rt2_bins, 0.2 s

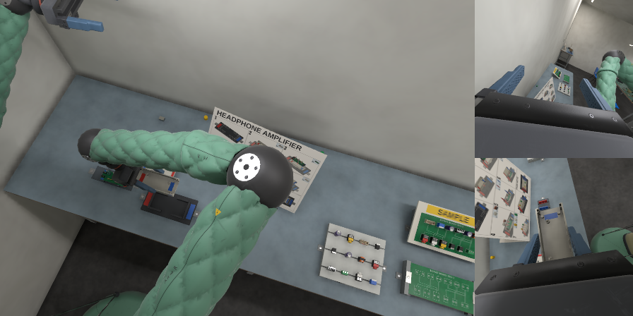R 630 -127 294, -3 -66 -75, -100 3 1, 55. L 894 25 661, 15 -99 -7, -98 -16 14, 110. Camera 374 -404 1230, 39 5 -92, 26 -96 5

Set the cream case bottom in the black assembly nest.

0 128 129 114 128 128 128 152 128 128 128 128 128 128 0
